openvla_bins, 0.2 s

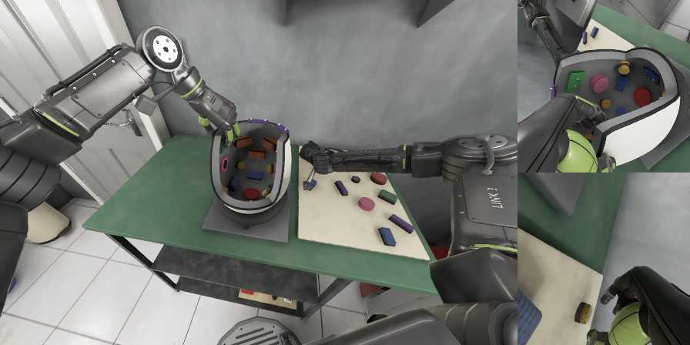R 243 -64 747, 61 4 79, -68 -50 54, 23, tips 15 20 125, 15 74 125, 6 43 74, -10 40 66, -21 39 60. L -105 -94 480, -12 39 91, -95 -32 2, 26, tips 10 -23 123, 26 -65 126, 3 -64 126, -10 -43 56, -22 -41 51. Base. Camera 508, 0 -73 -68

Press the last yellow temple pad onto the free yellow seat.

128 128 128 128 128 128 63 128 128 128 128 128 128 128 128 128 128 128 128 128 128 128 128 128 128 128 128 128 29 128 128 128 128 128 128 128 128 128 128 128 128 128 128 128 128 128 128
